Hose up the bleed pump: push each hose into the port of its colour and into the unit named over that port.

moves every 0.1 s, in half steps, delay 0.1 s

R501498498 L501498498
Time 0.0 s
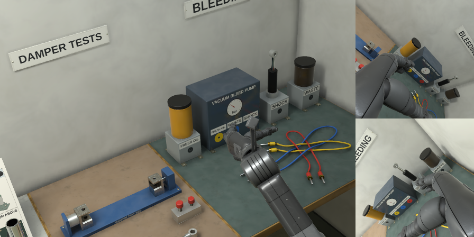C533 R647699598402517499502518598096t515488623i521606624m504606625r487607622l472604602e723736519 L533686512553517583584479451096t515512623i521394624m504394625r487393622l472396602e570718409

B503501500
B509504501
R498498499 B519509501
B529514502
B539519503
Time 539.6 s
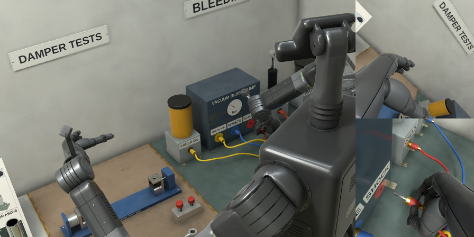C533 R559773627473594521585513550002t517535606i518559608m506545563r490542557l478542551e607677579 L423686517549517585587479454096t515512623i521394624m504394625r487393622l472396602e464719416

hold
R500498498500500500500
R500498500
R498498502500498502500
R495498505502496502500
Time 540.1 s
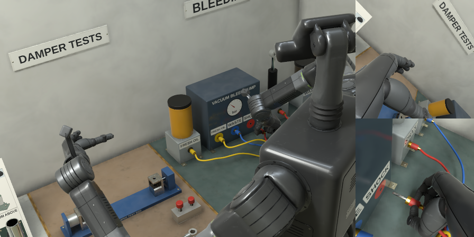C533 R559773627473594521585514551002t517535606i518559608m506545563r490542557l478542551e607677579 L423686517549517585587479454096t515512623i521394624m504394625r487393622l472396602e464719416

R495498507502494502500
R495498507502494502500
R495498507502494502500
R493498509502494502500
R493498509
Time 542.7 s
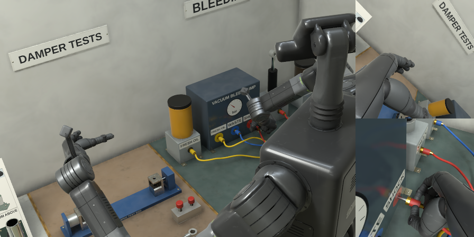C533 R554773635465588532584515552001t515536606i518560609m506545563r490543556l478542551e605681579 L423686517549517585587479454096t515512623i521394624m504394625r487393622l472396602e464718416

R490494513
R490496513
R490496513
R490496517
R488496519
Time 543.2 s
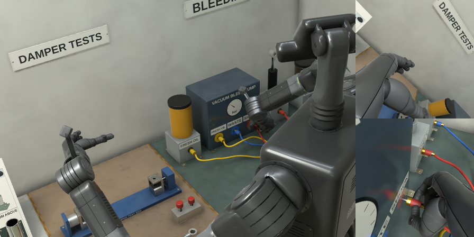C533 R553772637465588534585514551001t514536606i518560609m506545563r490543556l478542551e603682579 L423685517549517585587479454096t515512623i521394624m504394625r487393622l472396602e464718416

R487496521502500502500
R485496522
R483496526
R483496528
R480494530502500500500
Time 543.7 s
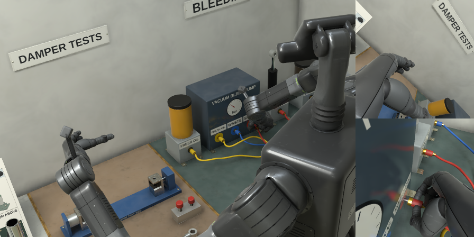C533 R552772638465587534585514550001t513537605i518561609m506545563r490543556l478542551e602682579 L424685516549517585587479454096t515512623i521394624m504394625r487393622l472396602e464718416

R500504500500500500500
hold
R507502489498498500500
hold
hold
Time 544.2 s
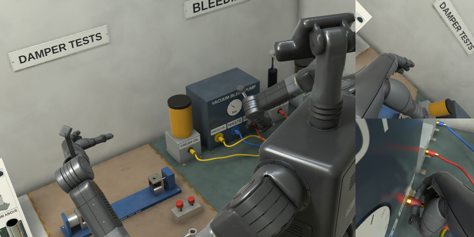C533 R551773639465587534585514550001t515537605i518561609m506545563r490543556l478542551e602682579 L423686518549517585587479455096t515512623i521394624m504394625r487393622l472396602e464718416

Rt504516490i504481489
Rt500502499i500498499
R505500491t500499500i500501500
R505498491t500499500i500502500
R505494491t500498500i500502500
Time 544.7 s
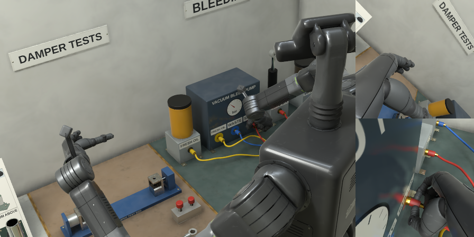C533 R551772639465587534585514551004t515535606i518562609m506545563r490543556l478542551e602682579 L423686517549517585587479454096t515512623i521394624m504394625r487393622l472396602e464719416

R505486491t499498500i500502500
R510466483t500492500i500507499m500499504r500499502l500499501
R518446470t501487502i499511499m500499506r500498506l501498506
R528430453504500502500t499485502i498514500m500500506r500499504l500499504
R535428440507500505500t500487503i498511502m500500506r500499506l500499503
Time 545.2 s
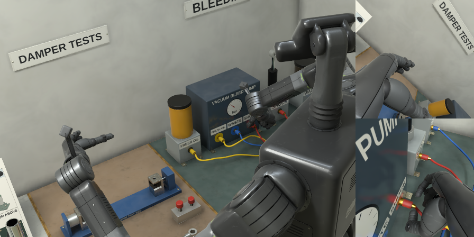C533 R554766635465587534585514550019t515524607i517572608m506544567r490542560l478540554e607679579 L423686517549517585587479454096t515512623i521394624m504394625r487393622l472396602e464718416

R535436440511500507500m500500505r500499505l500500502
R531448445511500507500m500500504r500498503
R526456451511500507500r500500502l501500502e561498477
R523464458509500505500r500500501e553510476
R520470466507500505500l500500502e547516475
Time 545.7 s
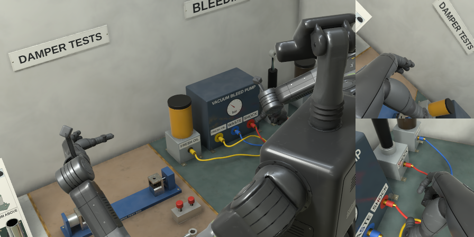C533 R562752621460582542584515552033t515514609i516580610m506544574r490540565l478540557e626674573 L423686517549517585587479454096t515512623i521394624m504394625r487393622l472396602e464719416

R518472470507500505500l500500502e537514478
R515472472508500503500e537514478
R516472470508500503500e535514478
R515470472506500503500e531510480
R518470470505500505500e531502480
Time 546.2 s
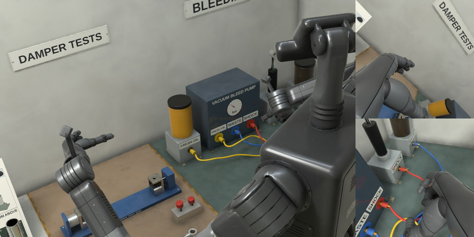C533 R566745615458578546584514553033t515514609i516580610m506544574r490540566l478540559e635677568 L423686517549517585587479454096t515512623i521394624m504394625r487393622l472396602e464718416

R516470470505500505500l501499500e531502480
R515476476e524502483
R510482483e516502488
R505488493502500500500
hold
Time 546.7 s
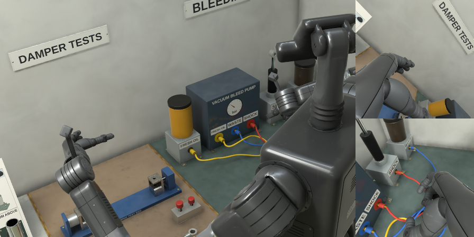C533 R569740610457576548584514553033t515514609i516580610m506544574r490540566l479539559e641677565 L423685517549517585587479454096t515512623i521394624m504394625r487393622l472396602e464718416

hold
hold
hold
R500498496
hold
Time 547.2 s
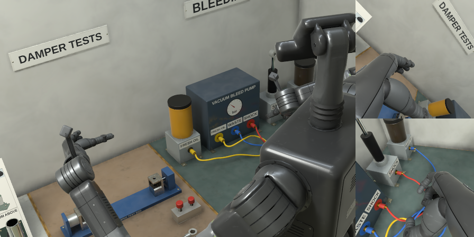C533 R569740610456576548584514553033t515514609i516580610m506544574r490540566l479539559e641677565 L423686517549517585587479454096t515512623i521394624m504394625r487393622l472396602e464718416

hold
hold
hold
hold
hold
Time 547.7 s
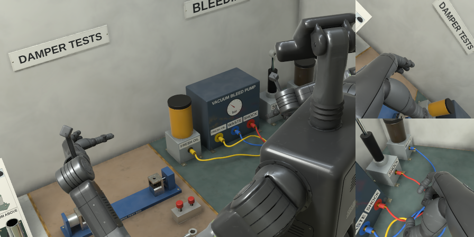C533 R569740610456576548584514553033t515514609i516580610m506544574r490540566l479539559e641677565 L423686517549517585587479454096t515512623i521394624m504394625r487393622l472396602e464718416

done
